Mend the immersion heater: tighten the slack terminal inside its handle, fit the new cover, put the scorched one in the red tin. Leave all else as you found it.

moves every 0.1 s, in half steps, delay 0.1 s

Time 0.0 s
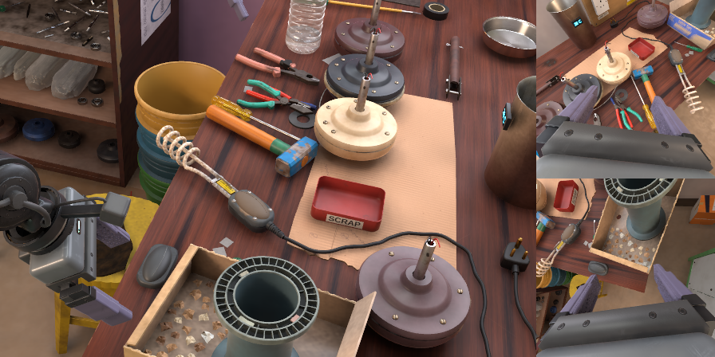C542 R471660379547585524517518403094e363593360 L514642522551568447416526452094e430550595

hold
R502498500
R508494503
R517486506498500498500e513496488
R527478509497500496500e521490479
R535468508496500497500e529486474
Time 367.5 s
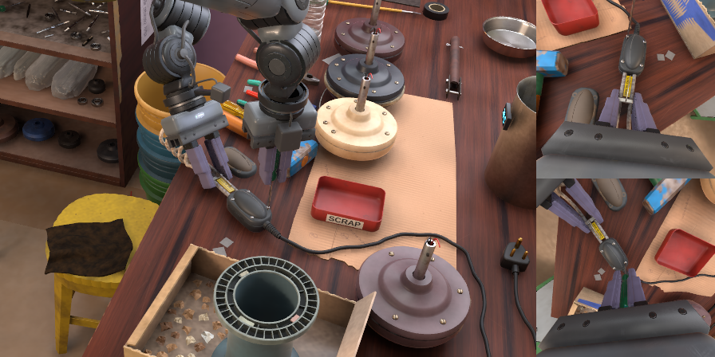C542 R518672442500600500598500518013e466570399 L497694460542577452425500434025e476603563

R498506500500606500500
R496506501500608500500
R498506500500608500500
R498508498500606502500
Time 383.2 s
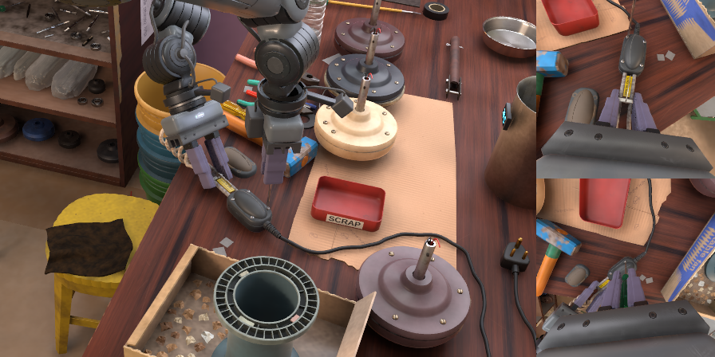C542 R517672442500600500538500408013e465568400 L497694460542577452425500434025e476603563

R500500498500394500500e500500498
R500500500500394500500e500502500
R500500500500396500500e500496500
R502500500500394500500e500498500
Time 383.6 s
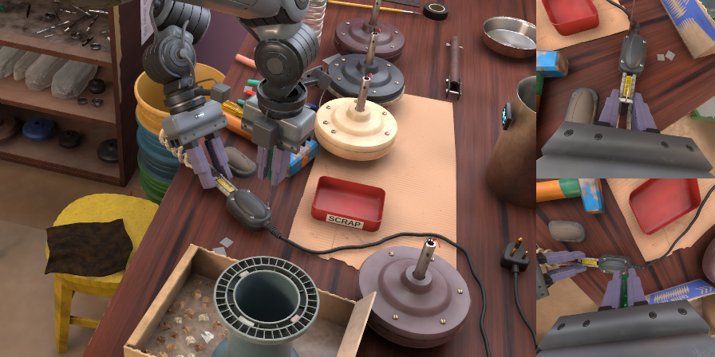C542 R517672442500600500589500455013e465568399 L497694460542577452425500434025e476603563

R502500500500394500500e500500500
R500502500500402502500
R500506500500438500500
R500510500500486500500
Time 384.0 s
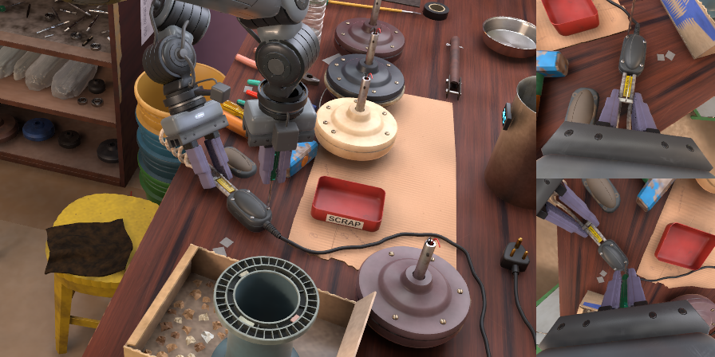C542 R518672442500600500593500537013e465567401 L497694460542577452425500434025e476603563

R500508500500544500500
R500508500500588500500
R498508498500604500500
R498508498500608500500
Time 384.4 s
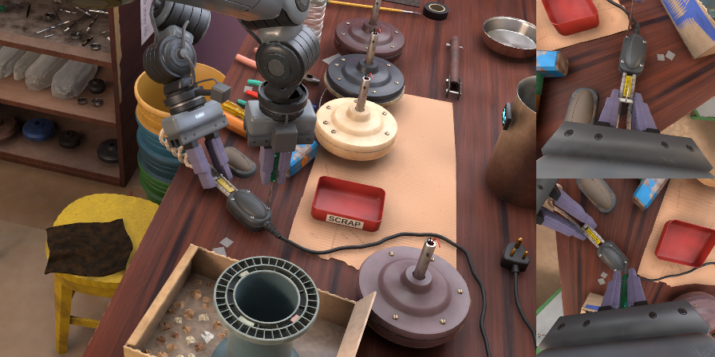C542 R518673442500600500600500499013e466571399 L497694460542577452425500434025e476603563

R498508498500610500500
R498508500500610500500
R498508500500608500500
R498508500502610500500e499522490
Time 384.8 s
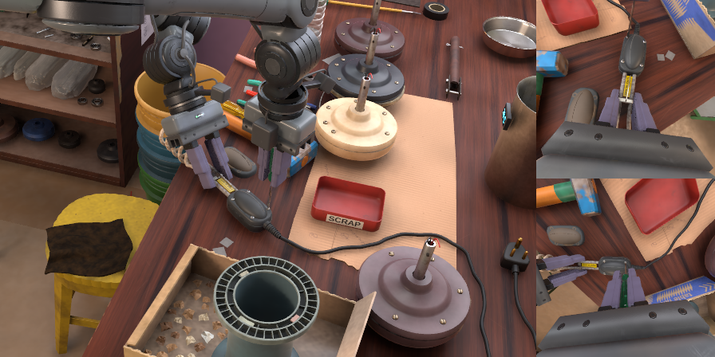C542 R518673442500600499568499426013e466578397 L497694460542577452425500434025e476603563

R498508500502610500500e501514494
R498508500500608500500e500508500
R498508500500608500500e500500500
R498508500500610500500e500504500
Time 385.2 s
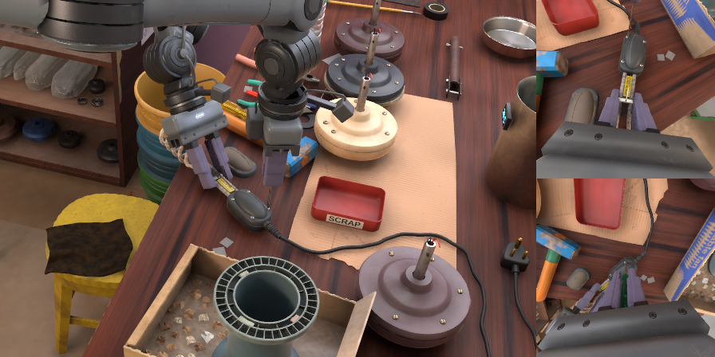C542 R518673442500600500493500400013e466578397 L497694460542577452425500434025e476603563

R498508500500610500500e500506500
R498508500500610500500e498504498
R500508500500608500500e498506500
R500508500500608500500e500508500
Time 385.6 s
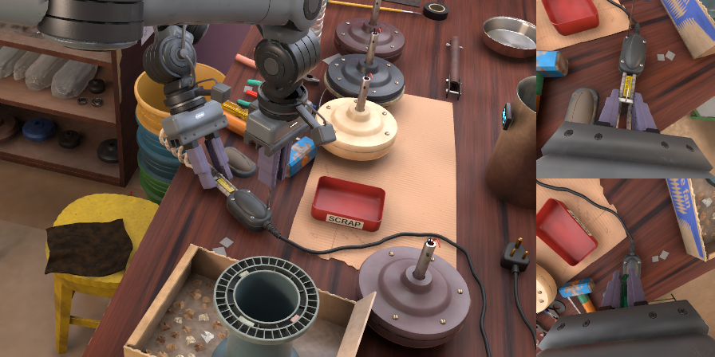C542 R517673442500600500429500430013e466578397 L497694460542577452425500434025e476603563

R500508500500610500500e498502500
R500508500500610500500e500498502
R500508500500610498500e502504498
R500508500500608498500e499506496
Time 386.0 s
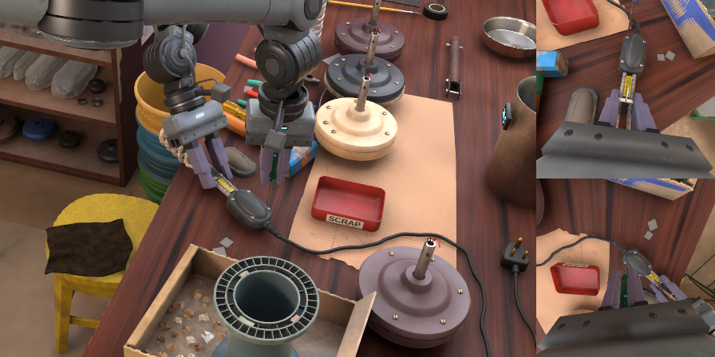C542 R518673442499600500400499504013e466578397 L497694460542577452425500434025e476603563

R500508498500610500500e498506498
R500508498500610500500e502508500
R500508498500608500500e502504500
R500508498500602500500e498506498
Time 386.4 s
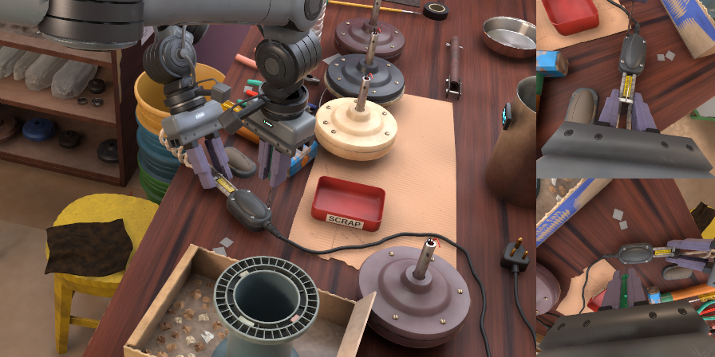C542 R518673442500600500442500582013e466578397 L497694460542577452425500434025e476603563

R500508498500564500500e500508498
R498508498500524500500
hold
hold
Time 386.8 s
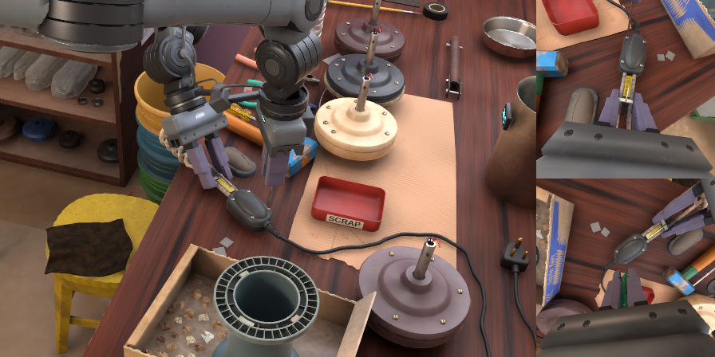C542 R518673442500600501477499597013e466579396 L497694460542577452425500434025e476603563

R500500498
R498494498498494500500
R500494500500456500500
R500496502500416500500
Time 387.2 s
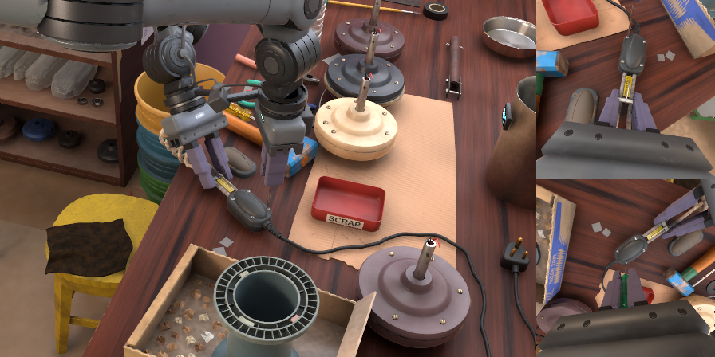C542 R518672442500600500462500593013e466578396 L497694460542577452425500434025e476603563

R500498500500398500500
R500500500500394500500e501468508
R500500500500394498500
R500500500500396500500
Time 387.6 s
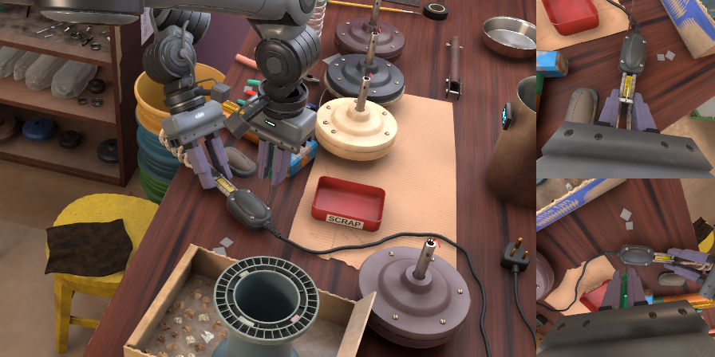C542 R517672442500600500412500547013e466573398 L497694460542577452425500434025e476603563

R500500500500396500500
R500500500500394500500e499490506
R500500500500394500500e500500500
R500500500500394500500e500502500
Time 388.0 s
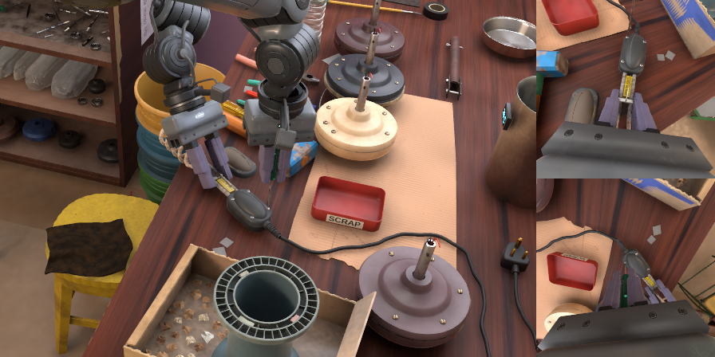C542 R517672442500600500405500468013e465569400 L497694460542577452425500434025e476603563

R500500500500394500500e500498500
R500500500500394500500e500498500
R500500498500394500500e501502494
R500500498500394500500e501502494
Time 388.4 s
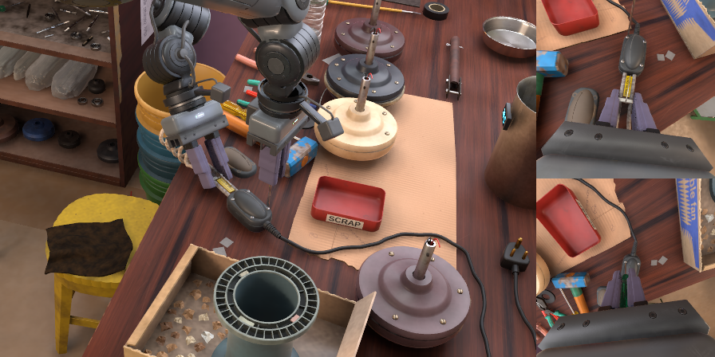C542 R517672442500600500459500409013e465568400 L497694460542577452425500434025e476603563

R500500500500394500500e500498500
R500500500500394500500e500500500
R500500500500396500500e500500500
R502500500500394500500e500498500
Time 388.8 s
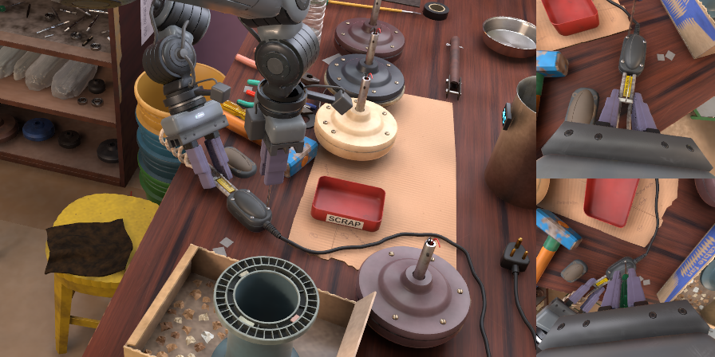C542 R517672442500600500538500407013e466569399 L497694460542577452425500434025e476603563

R500500500500394500500e500500500
R500500500500394500500e500502500
R500500500500394500500e500498500
R500500500500394500500e500498500
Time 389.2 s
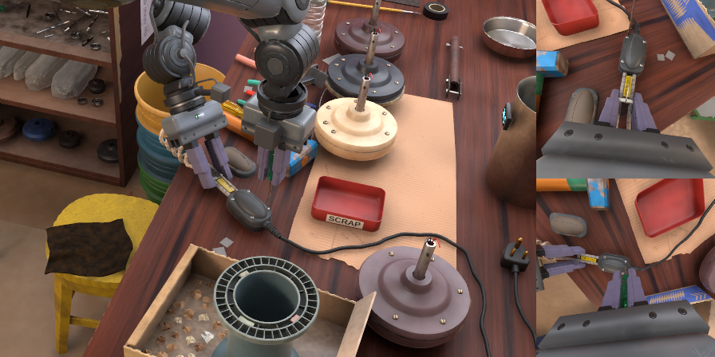C542 R517672442500600500597500474013e465568400 L497694460542577452425500434025e476603563

R500500500500394500500e500498500
R502500500500402500500
R502506500500438500500
R500512500500486500500
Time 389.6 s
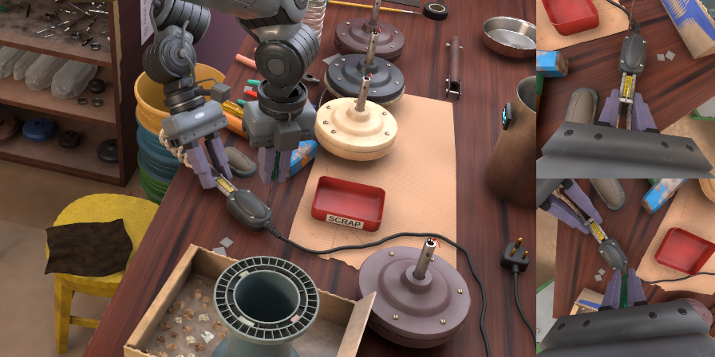C542 R518672442500600500593500537013e465567400 L497694460542577452425500434025e476603563

R500510500500544500500
R498508500500586500500
R498508498500604500500
R498508498502610500500
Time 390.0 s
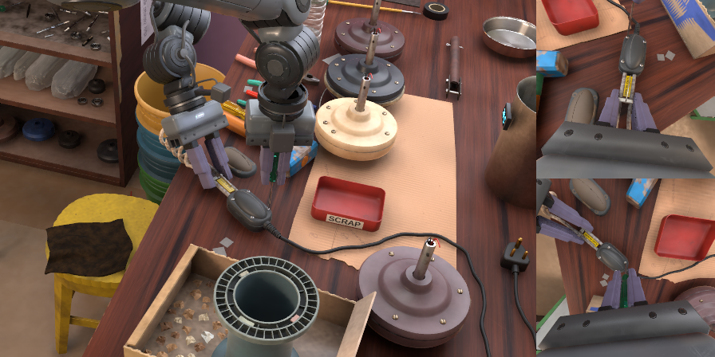C542 R518673442500600499599500489013e466571399 L497694460542577452425500434025e476603563

R498508500502610500500
R498508500500608502500
R498508500500608500500
R498508500500610500500e497518494
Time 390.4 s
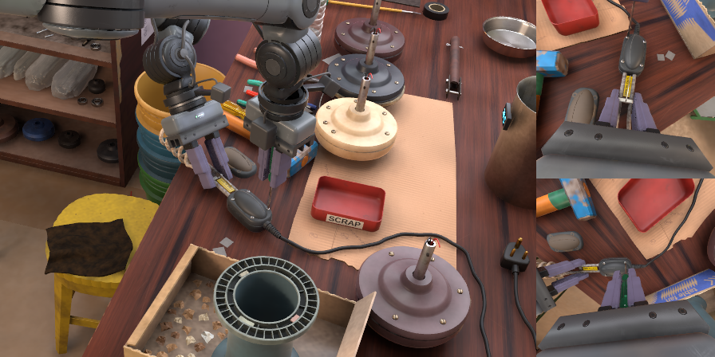C542 R518673442500600499560499420013e466578397 L497694460542577452425500434025e476603563

R498508500502610500500e499510494 Le500500500
R498508500500610500500e498508498
R498508502500610500500e498504500
R498508502500608500500e500506500
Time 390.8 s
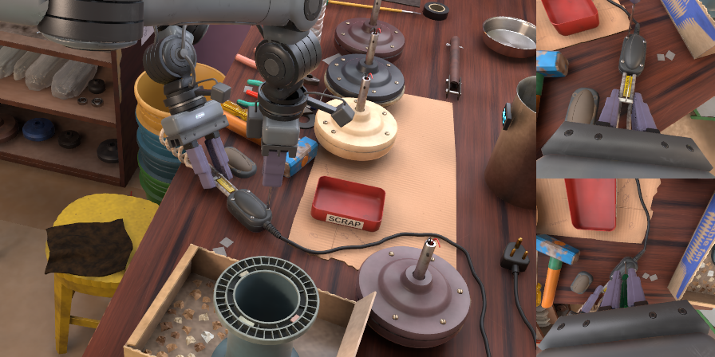C542 R518673442499600500482500402013e466578397 L497694460542577452425500434025e476603563

R498508500500608498500e499504496
R498508500500610498500e502502498
R500508500500610500500e498506500
R500508500500610500500e498508500
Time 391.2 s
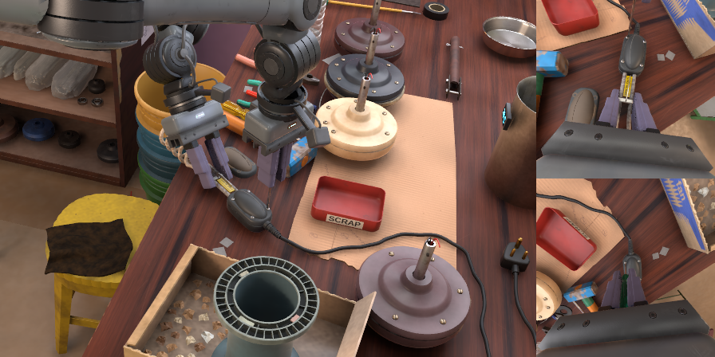C542 R517673442499600500416499446013e466578397 L497694460542577452425500434025e476603563

R500508500500610498500e500504498
R500508500500608498500e500502498
R500508498500608500500e500510498
R500508498500610500500e498506498
